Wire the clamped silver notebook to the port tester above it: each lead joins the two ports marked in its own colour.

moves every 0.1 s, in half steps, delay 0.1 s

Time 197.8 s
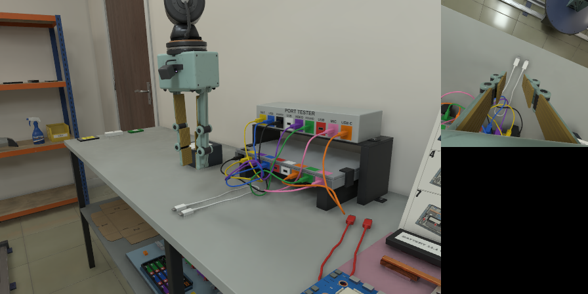C515 R482556428500600501432499573042e403386415

R485540481498524499500
R491520491498510499500
hold
hold
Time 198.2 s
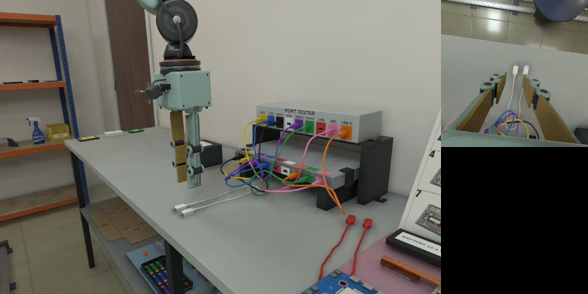C515 R480562425501600500441500581042e405387415

hold
R502530501499500502482
R502562501
R502580501
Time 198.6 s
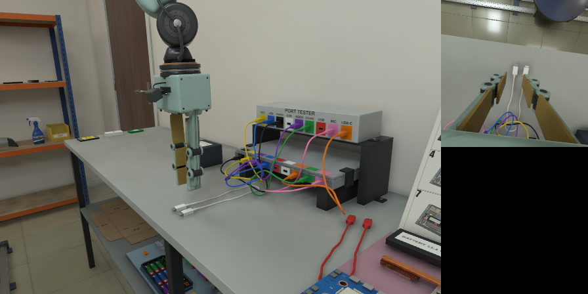C515 R481568426499600500441500581029e410390416

R500572500
R502556501
R500538500
R498516499
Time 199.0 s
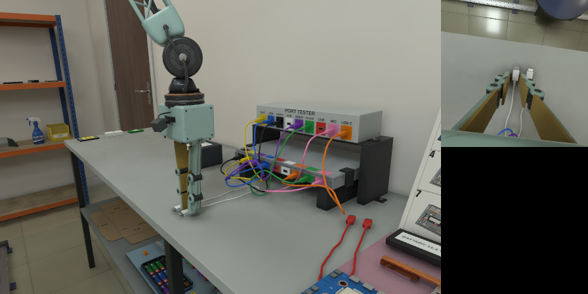C515 R481581426499600500441500581024e419397417

hold
R500502500
R500502500500500500490
R500502500500500500490
R500502500500500500490
